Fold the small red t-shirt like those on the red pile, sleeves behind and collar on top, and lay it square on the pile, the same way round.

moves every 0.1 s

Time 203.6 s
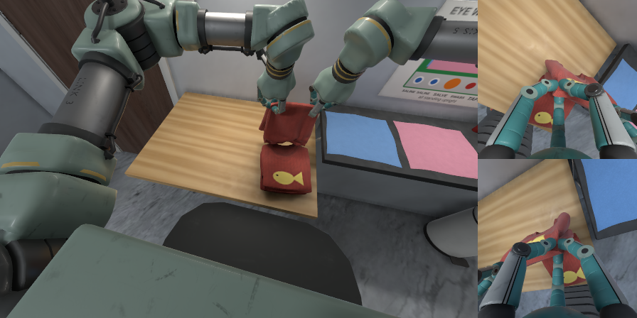C554 R558583357500592540542536417004t500489646i505504648m489508645e609522286 L525583360508592539558464573003t500511645i505497647m487496646e450529335

R498507487503500500500 L498508487
R498507485 L498507485502500500500
R498507484 L498506484
R498506483 L498506483
R498506483 L497506483
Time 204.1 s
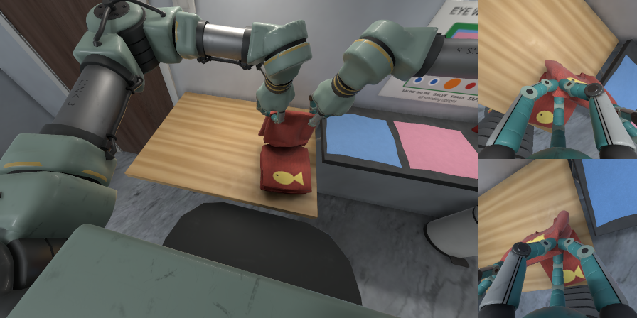C554 R557587351500591542542538418004t500489646i505504648m489508645e612524284 L525587355508591542558462572003t500511645i505497647m487496646e450530336

R498505483 L497506482
R497505483 L497505483
R497504482 L498504483
R498504483 L498504484
R498503485 L498503485
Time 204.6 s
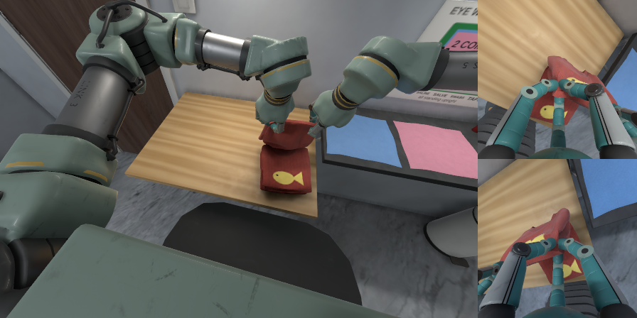C554 R557589344500591542542538418004t500489646i505504648m489508645e615524282 L524590348508591542558462572003t500511645i505497647m487496646e450531336

R498503487 L498503487
R498502489 L498502489
R498501492 L498501491
R498500494 L499500493
R499500496 L499500496
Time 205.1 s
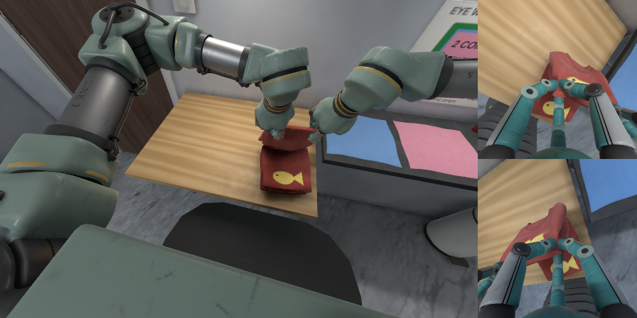C554 R556591340500591542542538418004t500489646i505504648m489508645e616525281 L523591343508591542558462572003t500511645i505497647m487496646e451531336

hold
hold
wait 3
R499499498501500499500 L500498498
R500499496501501499500 L500499496501499499500
R499501494 L500501494
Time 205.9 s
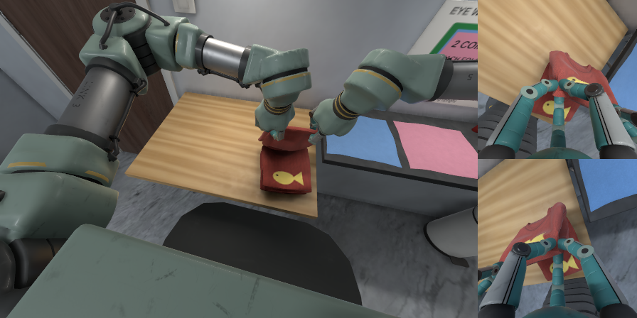C554 R556591339501591542542538418004t500489646i505504648m489508645e616525281 L523591343508591542558462572003t500511645i505497647m487496646e451531336

R499503493 L499503492
R499505491 L499505491500500500500
R499507489 L499507489
R498508487 L498509487
R498510486 L498510486
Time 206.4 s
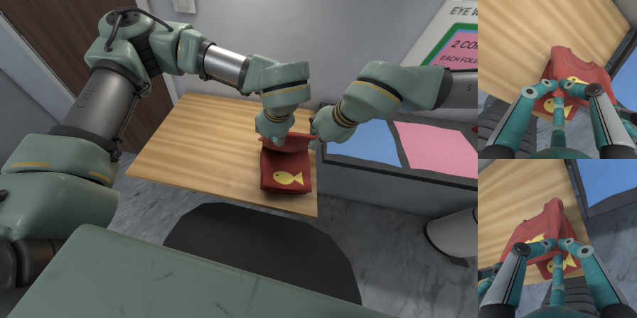C554 R556594336502590543541538417004t500489646i505504648m489508645e617526280 L523594339508590542557461572003t500511645i505497647m487496646e453533336

R497511485 L498511485
R498512485 L498512484
R497513484 L497513484
R498514484 L497514484
R497514484 L498514484
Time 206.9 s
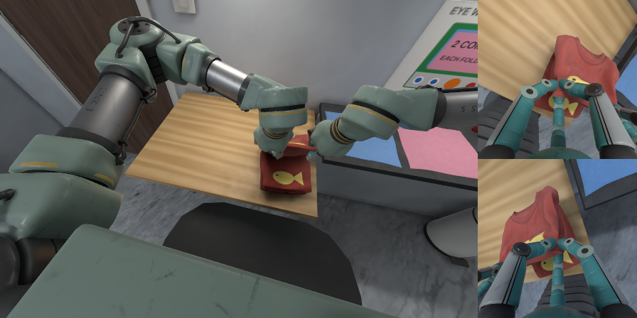C554 R555600329501590543542538417004t500489646i505504648m489508645e618529281 L523600333508590542557461572003t500511645i505497647m487496646e455536337

R498514484 L498515484
R498515484e502507501 L498515484
R498515484 L497515484
R497514485 L498514485
R497514485 L498514485
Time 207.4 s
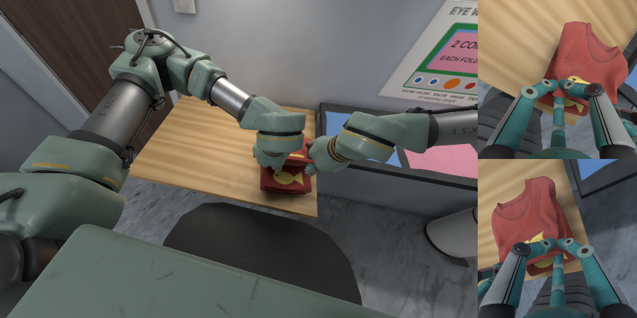C554 R555607323501590543542538417004t500489646i505504648m489508645e619533281 L522607326508590542557461572003t500511645i505497647m487496646e459541337

R497513486 L498513486
R498513487 L498512487
R498511488 L498511488
R498510489 L498510489
R498509489 L498509490e506504499
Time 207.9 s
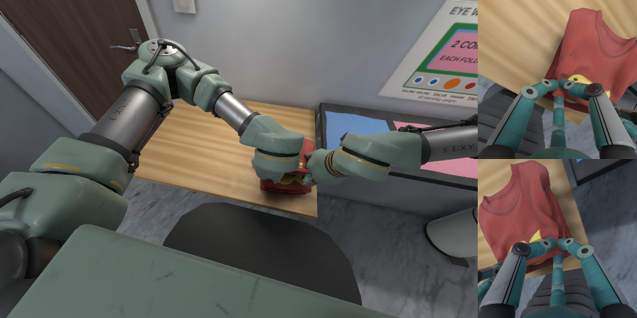C554 R554613318501590543542538417004t500489646i505504648m489508645e619537282 L522613321508590542557461572003t500511645i505497647m487496646e462545337

R498508490 L498508491e506499499
R498507491 L498507491
R498505493 L499505492
R499505494 L499504493
R499503495 L499503495
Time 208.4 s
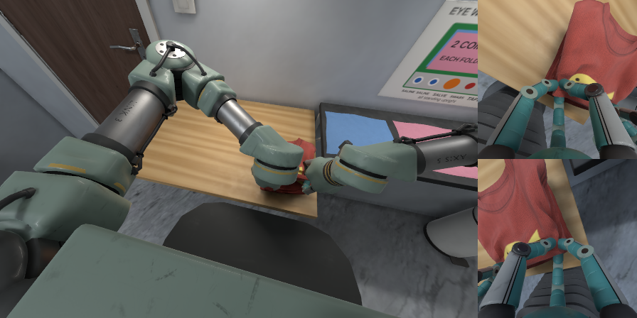C554 R554616315501590543542538417004t500489646i505504648m489508645e618540283 L521616318508590542557461572003t500511645i505497647m487496646e465545337

R499502496 L498502496
L499501497
R499500497
hold
hold
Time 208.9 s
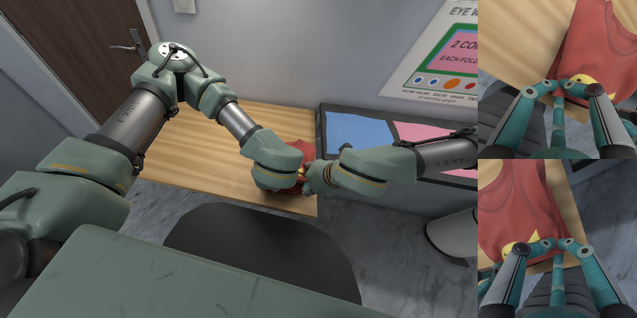C554 R554617313501590543542538417004t500489646i505504648m489508645e618540283 L521617317508590542557461572003t500511645i505497647m488496646e466545336

hold
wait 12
R498498499499499500500 L498499498498501500500
R498497498497499501500t500521486i472483473m524484481 L497499497497501500500t500480487i473515475m529513478
R499497497496499501500t500501496i495496491m505495495 L497498496496501501500t500500496i496502492m509502493
R499496496496500501500t500480500i519510498m485507501 L497497496496500501500t500519500i520488499m487489500
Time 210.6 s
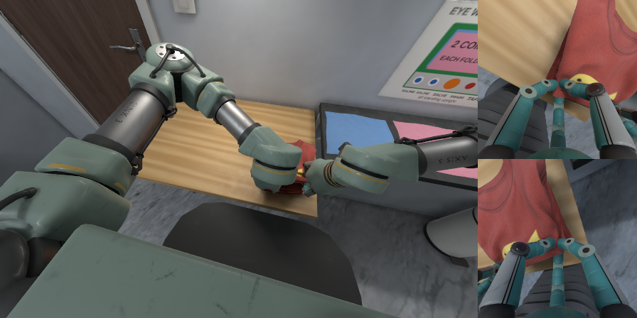C554 R554617313500592540542536417006t500488645i506503646m489508644e619540282 L521617316508592539558464573005t500513644i506497645m487496645e464546337

R500496496497500500500t500475501i526514499m480510502 L498497497496500501500t500524501i526485500m481486501
R499496497497500500500t500474502i528517501m477512503 L498497497496500500500t500526503i529482502m478484503
R499497497496500500500t500488501i516510501m487507502 L498496497497500500500t500512502i516490502m487492502
R499497497496500500500t500498501i505504501m495503501 L498496497497500500500t500503501i506497501m496497501
R500496497496500500500t500502500 L498496497496500500500t500498500i500501500
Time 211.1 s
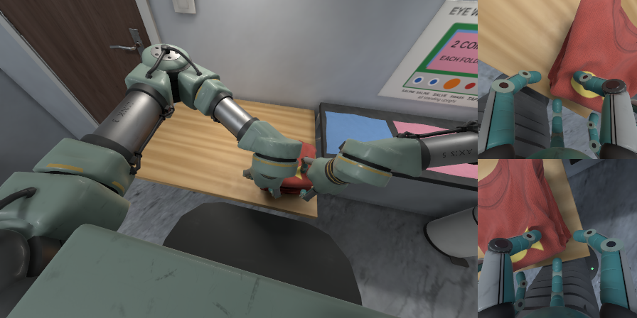C554 R554616312500594535542531415058t500463647i532519646m468518647e619539282 L520616315507594534558468575058t500537647i532481647m468481647e462546337

R500496497497500500500i499499501m501499500 L498496497496500500500m501501500
R499496496497500501500i499499500 L498497497496500500500i499501500
R499497496496500501500 L498497497497500500500i499500500
R499496496496500500500 L498497497497500501500
R500496497496500500500t500498500i501501500m499501500 L498496497497500501500t500502500i501499500m499499500
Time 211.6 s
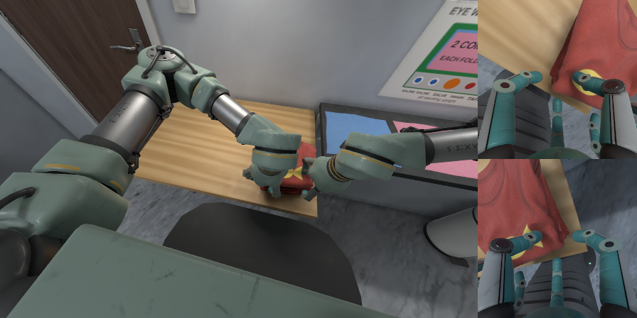C554 R554615310499596529542527413056t500464646i531518647m469518647e620538281 L520615314507596529558473577056t500536647i531482646m469482647e460547337

R499496498 L499496497497500500500
R499496499t500497500i503502500m497502500 L499496498498500500500t500503500i503498500m497498500
R499495498499500500500 L499495499
R500493498t500496500i504502500m497502500 L498493499499500500500t500503500i503498500m497498500
R501491498498500500500t500497500 L497491499498500500500t500503500
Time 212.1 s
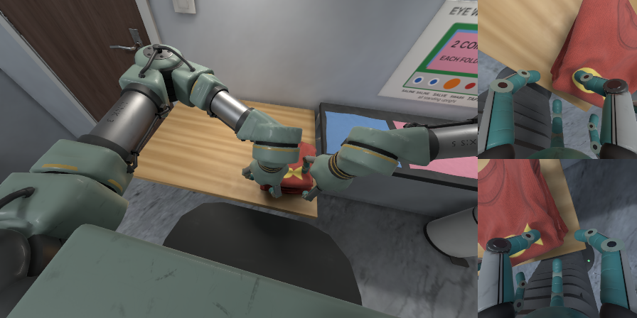C554 R554613310499596527542525413063t500460646i534520647m466520647e620536280 L520613313506596526558475577063t500540647i534480646m466480647e459547337

R501490498497500500500t500496500i503502500m497502500 L496490499t500504500i503498500m497498500
R502488497497500500500 L496488499497499501500
R502487497497501500500t500496500i504502500m496502500 L495487499497499501500t500503500i504498500m496498500
R504486497497501500500 L494486500497499501500t500503500
R506485497496501499500t500496500i504502500m496502500 L492485501497500501500t500504500i504498500m496498500
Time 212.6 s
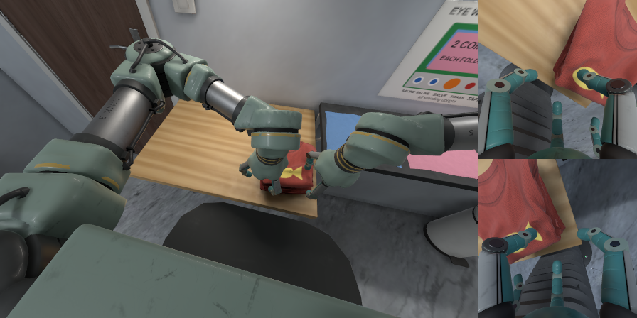C554 R556608309499597523541521411073t500455646i538522647m462522647e621533278 L518608313505597522558479579072t500544647i538478646m462478647e457544338

R507484497496500499500 L490484502496500501500
R508483497496500500500t500496500i503502500m496502500e503487490 L489484503496500501500t500504500i503498500m497498500
R510483496496500500500 L487484504496499501500i503498500m497499500
R512483496496500500500t500496500i504502500m497502500 L485484504496499501500t500504500i504498500m497498500
R514484496495500500500 L483483505495499501500m497498500
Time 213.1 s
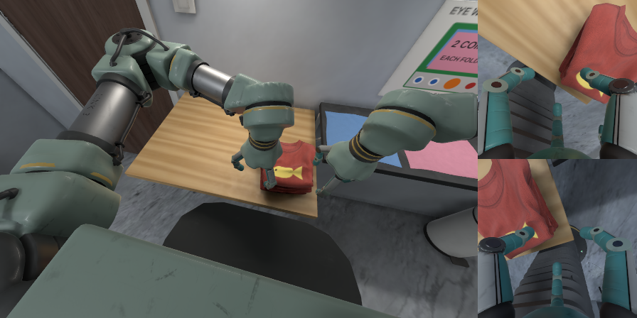C554 R561601307499599516541515410082t500450646i542524647m457524647e624528273 L513601315503599516558485580082t500549647i543475646m458476647e450540338

R515484496495500500500t500497500i504502500m497502500 L482483506495500501500t500504500i503498500m497498500
R517484496495500500500t500497500m497502500 L480484508495500501500i503498500m497498500
R518484496496500499500t500496500i503502500m496502500 L479485508496500501500t500504500i503498500m496498500
R520485496496500499500m497502500 L477485509496499501500i503498500
R520486496496500500500t500497500i503502500m497502500 L476486509496499501500t500504500i503498500m496498500
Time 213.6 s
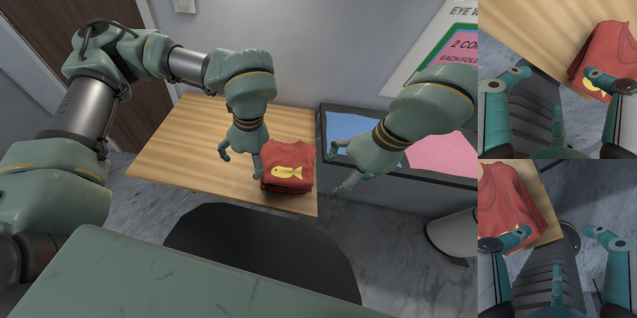C554 R569595306500600510541509409092t500446646i546527647m453527647e628524266 L504595318502600509557492582092t500554647i546473646m453473647e438537337

R521486496496501500500t500497500i503502500m497502500 L475487509496499501500i503498500
R521487496496501500500t500496500i504502500m497502500 L476488509496500501500t500504500i504498500m497498500
R520488497496500499500m497502500 L476488510497500501500
R520489497496500499500t500497500i503502500m497502500 L477489510497500501500t500503500i503498500m497498500
R518491497t500498500 L478490509497499500500i502499500
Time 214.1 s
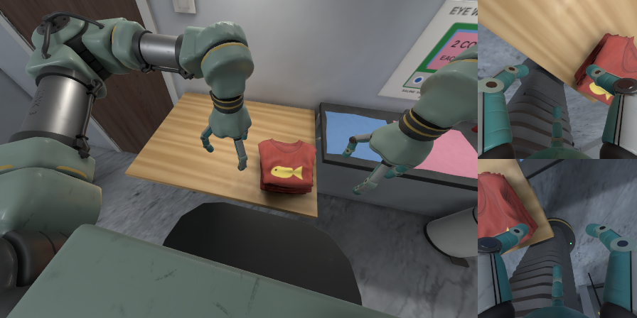C554 R578590305500600504541503409101t500441646i551529647m449529647e631523258 L494590323501600503557497582101t500559647i551471647m450471647e426534334

R517492497497500500500 L480492508497499500500
R515493497 L483493507
R512494498498500500500 L485494506498500501500
R509495498 L489496504
R506497498 L492497502
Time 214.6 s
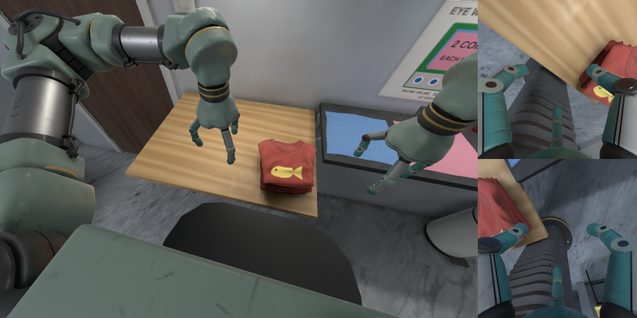C554 R584588304500600501541501409103t500440646i551530647m449530647e633522254 L488588326500600500557500582103t500559647i551470647m449470647e418533331

L496498500
hold
R499498499
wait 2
L499499499
Rt500503500i498499500m502499500 Lt500497500i498501500m502502500
R499499500t500507500i493496500m507496500 L500500500t500493500i493504500m506504500
R499500502t500505500i498498500m502498500 L501500501t500496500i497502500m502501500
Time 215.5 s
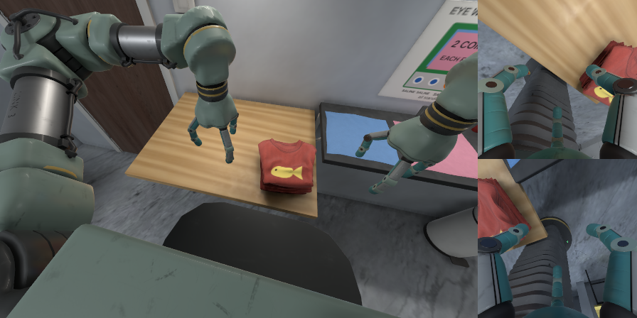C554 R584588304500600501541501409098t500443647i550529647m450529647e633522253 L487588326500600500557500582098t500557647i550471647m450471647e417533331

R498501505t500501500i498499500m502499500 L502502503500500499500t500497500i497502500m503502500
R498502508t500509500i488493499m512493499 L504503504t500494500i490506500m509505500
R497503511500500501500t500499500i497499500m503499500 L505505506t500501500i497502500m502501500
R496504513t500502500i496498500m504498500 L507505508500500498500t500499500i496502500m504502500
R496504515500500502500t500501500i499499500m501499500 L508507510t500499500i499501500
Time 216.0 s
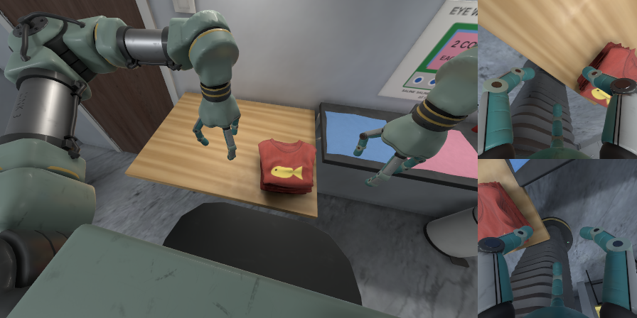C554 R584589308499600500541501409084t500448647i542525647m458525647e632523257 L489590329501600500557500582086t500553647i542476647m456475647e418535332

R495505517t500509500i490494499m510494499 L509508510500500498500t500490499i489506498m511507498
R495506519500500502500t500503500i497498500m503498500 L510509511500500498500t500497500i497502500m502501500
R495507521500500502500t500505500i496498500m504498500 L511510512500500497500t500495500i496502500m504502500
R495508521501500502500i498499500m502499500 L511510513500500497500t500495500m502501500
R495509522501500502500t500510499i488493498m512493498 L512512513500501497500t500495500i496502500m504503500
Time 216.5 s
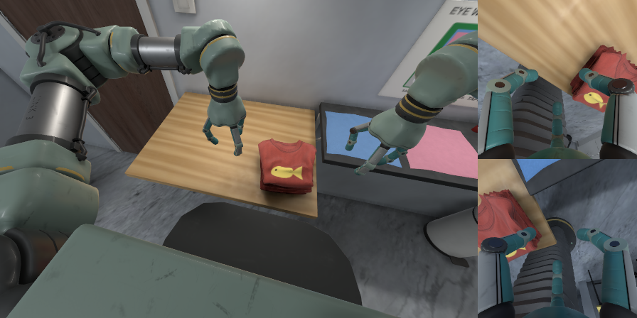C554 R582592316496600500541502409071t500454647i537521646m463521646e629525263 L494594334505600499557498582072t500546647i537479646m462478647e421538333

R494510521501500502500t500503500i498499500m503498500e491505518 L512512513500501496500t500495500m504503500
R494510521500500503500t500505500i496498500m504498500 L512513513500500496500t500495500i496502500m504502500
R494511521500500503500t500504500 L512513512500500496500t500495500i496502500m505502500
R494512520501500503500i497498500m503498500 L511513512500500497500t500495500i496502500m505502500
R494512520501500502500t500505500 L511514511500500497500t500495500i496502500m504503500
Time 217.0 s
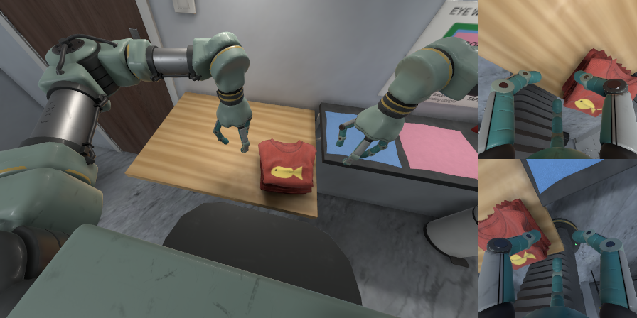C554 R579598326492600500541503409056t500463646i531518646m469518646e626528270 L500600340510600499557496582058t500538646i532482646m468481647e424544335

R495512518501500502500t500504500i497498500m503498500 L511514511500500496500t500495500i496502500m504503500
R495512517501500503500t500504500i497498500m503498500 L511514510500501496500t500495500i496502500m504503500
R495513515501500503500t500504500i497498500m503498500 L510514509500501496500t500495500i496502500m505502500
R495513514500500503500t500504500i497498500m503498500 L509513508500500496500t500495500i497502500m505502500
R495513512500500503500t500504500i497498500m503498500 L508513507500500496500t500495500i497502500m505502500
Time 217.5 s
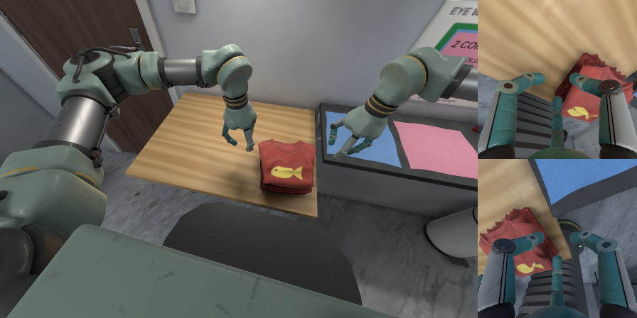C554 R577604334488599501540506409045t500469646i526515646m474515646e623533276 L505607344515599498557493582044t500530646i526484646m474485647e426549335

R496513511t500504500i497498500m503498500 L507513506500500496500t500495500i497502500m504503500
R496513509501500502500t500508500i494496500m503498500 L506513505t500495500i493504500m504503500
R496513508501500502500t500504500i497498500m503498500 L506512504500500497500t500496500i497502500m504503500
R497512507501500503500t500504500i497498500m503498500 L505512503500500497500t500496500i496502500m504503500
R497512505t500504500i497498500m503498500 L505511502500500497500t500496500i496502500m505502500
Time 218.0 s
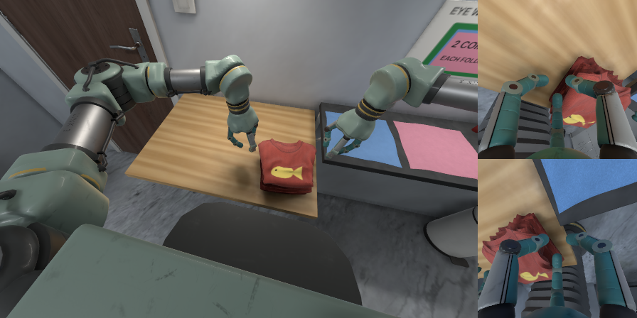C554 R576610338484599501540507409033t500476646i522512646m478512646e622537279 L508613347520598498557491582031t500523646i521488646m480489647e427555335

R497511504501500502500m503498500 L504511502500501497500t500496500
R497511502500500502500t500504500i497499500m503498500 L503510501500501497500i496502500m502501500
R498510501500500502500i497499500m503498500 L502509501500500497500t500494498i493505497m508505496
R498508501500500502500t500503499i496498499m504498499 L502507500t500499500i499501500m500501500
R498507500t500512495i485492493m514492493 L501506500500500498500
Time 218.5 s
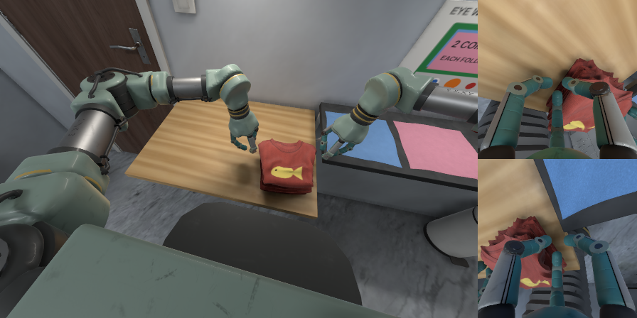C554 R575615340481598501540509409024t500481646i517510646m482510646e621541280 L509618348524597497557489581016t500517645i514492645m487492645e426559335

R499506500t500503499i497498499m503499499 L501505499
R499505499501500501500t500509496i489494494m511494494 L500504499500500498500
R499503499t500493503i507504504m494504504 L500502499
R499502499 L500501499
L501500499
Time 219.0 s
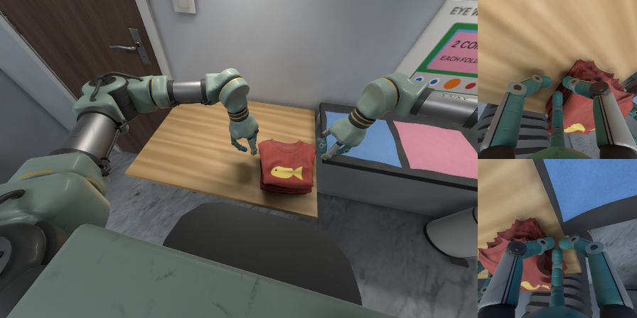C554 R574618340480598502540510409014t500484645i513507645m487507645e622543280 L510620348526597497557487581021t500519646i516490646m484491647e426561335

R498500499 L501500499
R496500499 L503500499
R495501499 L504500498
R494501499 L505500498
R493501500 L506500498
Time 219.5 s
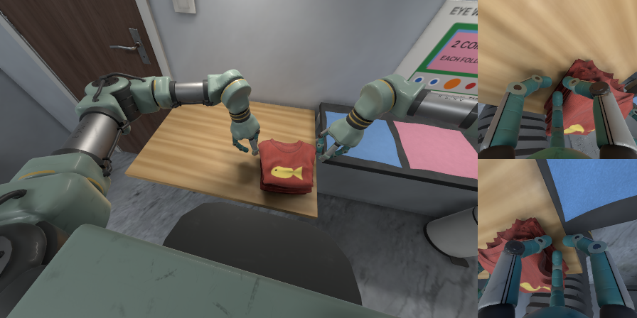C554 R573619340480598502540510409022t500481646i516509646m484509646e621544280 L511620348526597497557487581021t500519646i516490646m484491647e427561335

R493501500 L506500498
R492502500 L506500498
R493502500 L506500499
R493501499 L505500499
R495500499 L504500499
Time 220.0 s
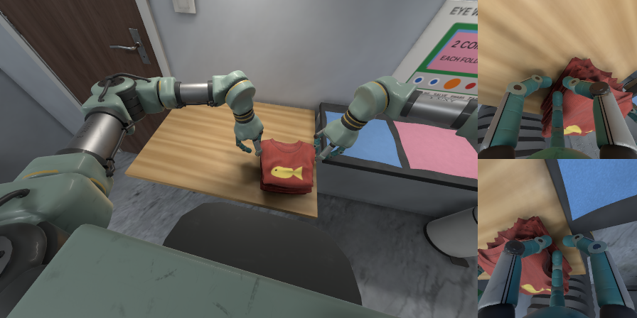C554 R570620341480598502540510409022t500481646i516509646m484509646e620545282 L514621348526597497557487581021t500519646i516490646m484491647e430562335

R497500499 L503500499
hold
R499499499
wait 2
R498499499 L500498498
hold
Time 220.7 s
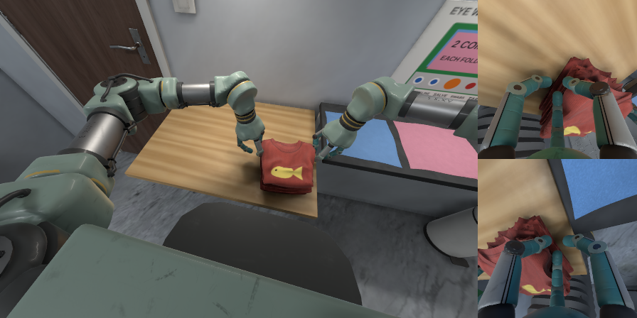C554 R569620341480598502540510409022t500481646i516509646m484509646e619545282 L515621348526597497557487581021t500519646i516490646m484491647e431562336

R496499499 L501498498
R495498500 L502498499
R494498500 L503498499
R494498500 L504498499
R494499499500500501500 L504498498
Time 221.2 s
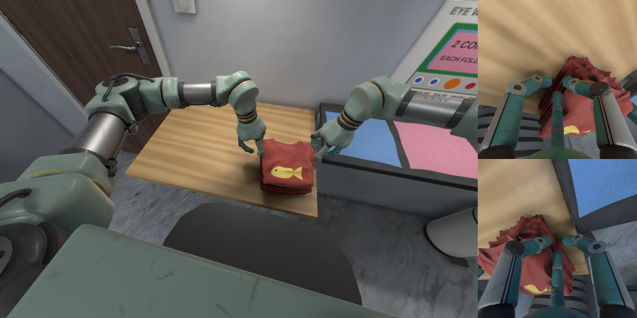C554 R568620341480598502540510409022t500481646i516509646m484509646e619545283 L516621347526597497557487581021t500519646i516490646m484491647e432562336

R494499499 L503498498
R495499499 L502498498
L502498498501501500500
R496499499500500500500 Lt500502501
Rt500498501 Lm499500500
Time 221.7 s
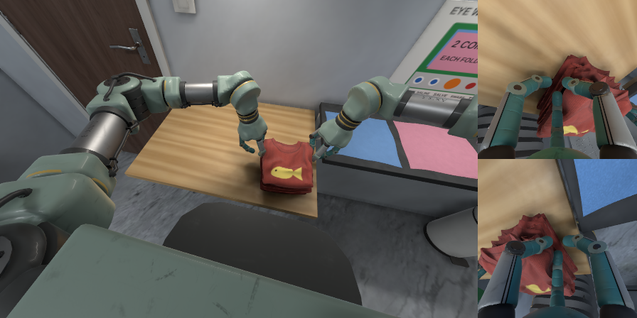C554 R566620341479598502539510409020t500483646i516509646m484510646e618545284 L517621347525597498557487581021t500517646i516490646m484490647e432562336

hold
Rt500497502 L501499499t500503501
Rt500496502
Rm498499501
hold
R498499499t500496502m498499501 Lt500504501
Rt500495502 Lt500504502
hold
R499499499
R500498499 L498499499500500500500
R501498499t500495501 L497499499
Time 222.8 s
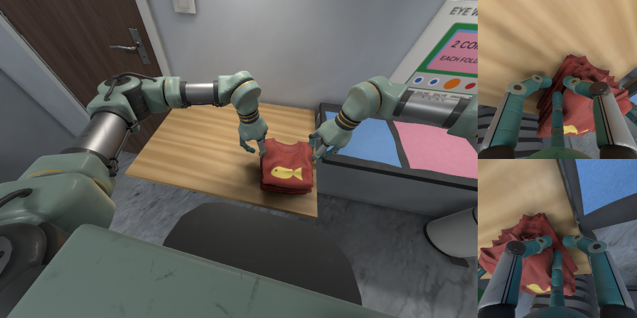C554 R566620341479598502539510409022t500481647i516509646m483509647e618545284 L517621347526597498557487581022t500520647i516490646m483490646e433562336

R502497499500500499500 L496498499500500501500
R503496498m500501500 L495497499t500501500
R505495498500500498500t500499500 L493496500500500502500t500499499
R506494498t500501499i502501500m499501499 L492495500i502499500m499499500
R506493498500500498500t500500499i503502500m498502499 L492494500500500502500t500501499i503498500m497498500
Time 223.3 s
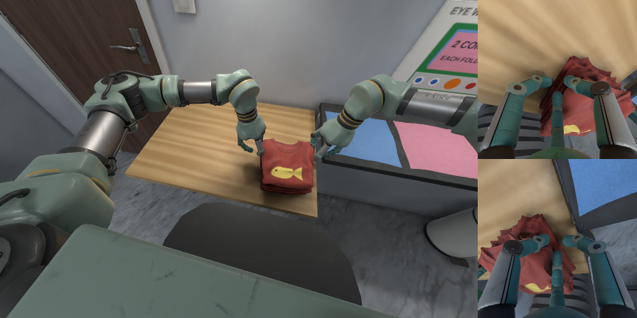C554 R568619341481598502540509409025t500477647i517510646m483510647e619544283 L515620348524597498557488581024t500521647i517490646m483490647e431560336

R506491498500500498500t500501499i502501500m498501500 L491494499500499502500t500501499i502499500m498499500
R506490497500500498500t500497500i505503500m496503500 L491493499500499503500t500505499i504497500m495497500
R507489497500500498500t500499500i502501500m498501500 L490491500t500502500i502499500m498499500
R508488497500500498500t500494500i506503500m494503500 L490489500500500503500t500506500i506497500m495497500
R508487496500500497500t500499500i501501500m498501500 L490488499500500503500t500502500i503499500m498499500
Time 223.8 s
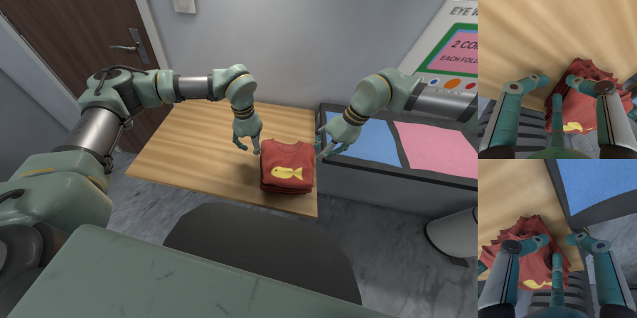C554 R571615340484599502540508409033t500476647i521512646m479512646e619541282 L511617348520598498557490582033t500525646i521488646m479488647e430557336

R508485495t500493500i506503500m494504500 L490487498501500503500t500507500i506497500m494497500
R508484495499500497500t500499500i502501500m498501500 L490485498501500503500t500502500i502499500m498499500
R508482494t500492500i507504500m493504500 L490484498501500503500t500507500i506496500m494496500
R508482493499500497500t500499500i502501500m499501500 L490483498500499504500t500502500i502499500m498499500
R508481492500500497500t500492500i507504500m493504500 L489482498500499504500t500507500i507496500m493496500
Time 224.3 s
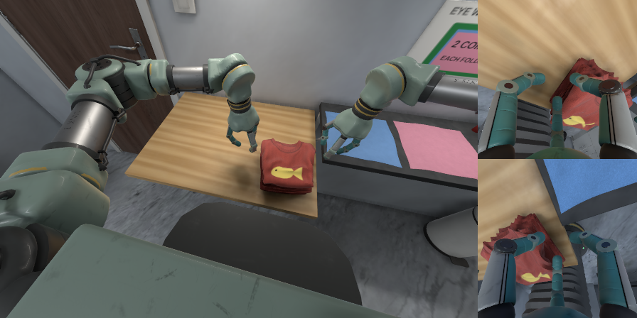C554 R575609338487599501540506409047t500468647i527516647m473516646e621536280 L507611348516599499557492582047t500532646i527484646m473484647e428552336

R509481491500500497500t500499500i501501500m499501500 L489481497t500502500i502499500m498499500
R509480490500500497500t500492500i507504500m493504500 L488480496500500503500t500507500i507496500m493496500
R509480488500500497500t500499500i501501500m499501500 L488479495500500503500t500502500i502499500m498499500
R509479487500500497500t500492500i507504500m493504500 L488479495500500504500t500508500i507496500m493496500
R509480486t500499500i501501500m499501500 L488479494500500504500t500502500i502499500m498499500
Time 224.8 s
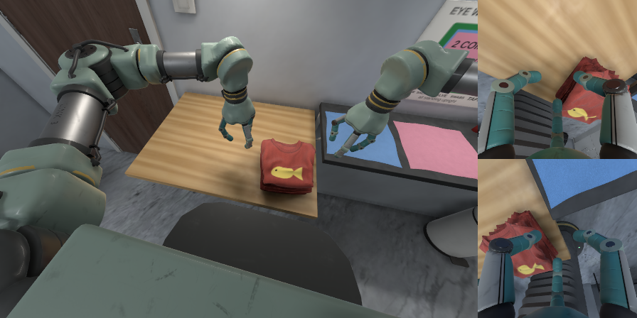C554 R579600334492600501540504409059t500463647i532519647m468519647e623530275 L502603346511599499557495582060t500538646i533481646m467481647e426545335

R509481485499500498500t500492500i507504500m492504500 L488480494500500503500t500508500i507496500m493496500
R509482483499500497500t500499500i501501500m499500500 L487480493500500503500t500501500i502499500m498499500
R509482483t500491500i508504500m492504500 L487481492500499503500t500508500i507496500m493496500
R509482482500500497500t500499500i501501500m499501500 L487481492501499503500t500501500i502499500m498499500
R509484482t500491500i508505500m492505500 L487482492500500503500t500508500i507496500m493496500
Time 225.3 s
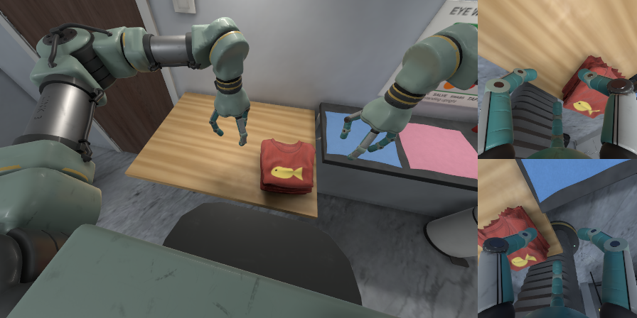C554 R584593328495600501540502409075t500454647i539523647m461523647e626525269 L496595344506600499557497582075t500546646i540477646m461477647e423538334

R509485481500500498500t500499500i502501500m499501500 L487483492500500503500t500501500i501499500m498499500
R508487481499500498500t500491500i508504500m492504500 L488484492t500508500i507496500m492496500
R508488481499500498500t500499500i502501500m498501500 L488485492500500502500t500501500i501499500m498499500
R507490483t500491500i508504500m492504500e504491487 L489487492500500502500t500509500i508495500m492496500
R506491484500500498500t500498500i502501500m498501500e504493488 L490489493t500501500i502499500m499499500
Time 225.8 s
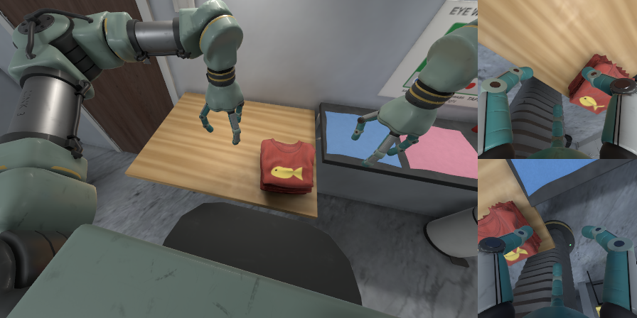C554 R588588320498600500540501409088t500448647i545526647m455526647e629522262 L491589341502600499557499582088t500552647i545474647m455474647e420533332

R505492486t500491500i508504500m492504500e503494490 L491491493t500509500i508496500m493495500
R504493488t500498500i502501500m498501500 L492492494500500501500t500501500i502499500m499499500
R503494490t500492500i507504500m492505500 L494493496t500509500i507496500m492496500
R502496493 L496495497500500501500t500506500i505497500
hold
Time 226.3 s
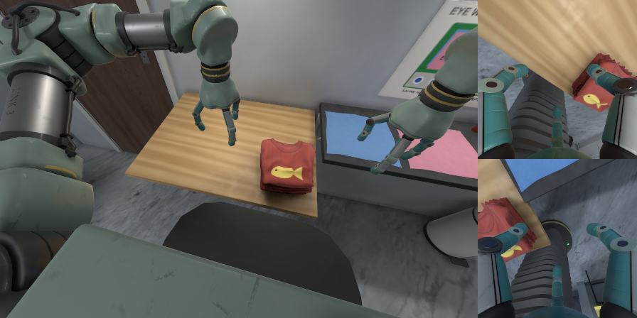C554 R590585315499600500540500409106t500438647i553530647m447531647e631520258 L488586339501600499557500582106t500562647i553470647m447470647e418531331

R500498498t500498499 L499498498
hold
hold
hold
hold
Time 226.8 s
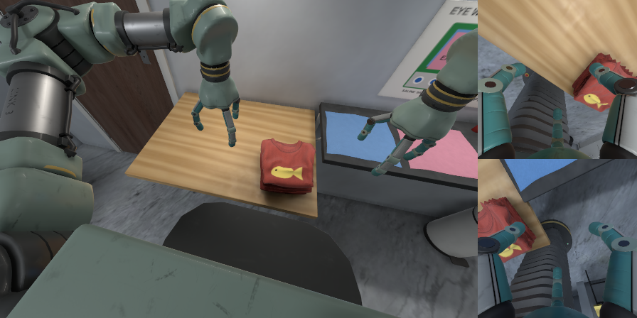C554 R590585315499600500540500409110t500437646i554531647m445532647e631520257 L488585339501600499557500582110t500564647i554469647m445469647e418531331

hold
hold
hold
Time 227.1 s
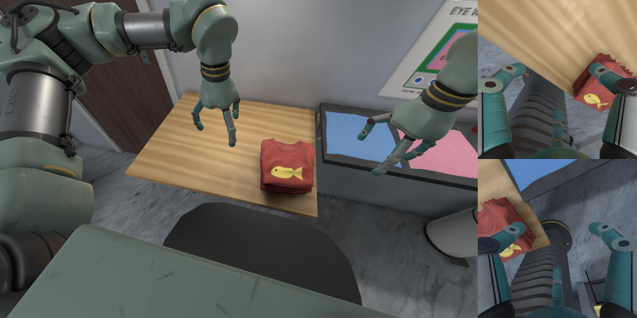C554 R590585315499600500540500409110t500436646i554531647m445532647e631520257 L488585339501600499557500582110t500564647i554469647m445469647e418531331

hold
hold
L499499499
done
